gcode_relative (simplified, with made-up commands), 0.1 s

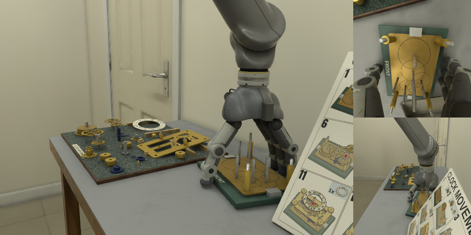R 660 0 24, 0 0 -100, 98 -21 0, 152, tips 0 -88 176, 30 86 178, 0 86 178, -30 86 178. Base. Camera 267 -438 267, 45 86 -22, 89 -46 1

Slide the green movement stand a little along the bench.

G91 G1 X0.0 Y0.0 Z0.0 A0.0 B0.0 C0.0 S148.1
M100 (thumb) 0.0 3.7 -0.2
M100 (index) 0.0 -4.1 -0.3
M100 (middle) 0.0 -4.1 -0.3
M100 (ring) 0.0 -4.1 -0.3
